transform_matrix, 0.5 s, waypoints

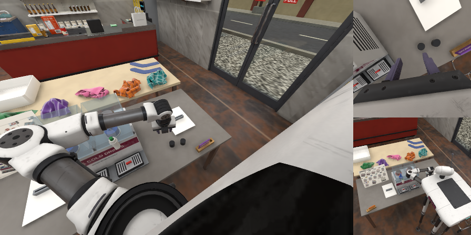R 601 -175 206, 24 -8 -97, -33 -95 -1, 54. Base. Camera 238 -40 741, 58 -34 -74, -51 -86 0
matrix: 0.914 -0.327 0.240 0.601 -0.318 -0.945 -0.076 -0.175 0.252 -0.006 -0.968 0.206; gripper: 0.054
base: 0.000 0.000 0.000

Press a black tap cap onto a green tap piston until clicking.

matrix: 0.842 -0.441 0.311 0.598 -0.414 -0.897 -0.152 -0.212 0.346 -0.001 -0.938 0.068
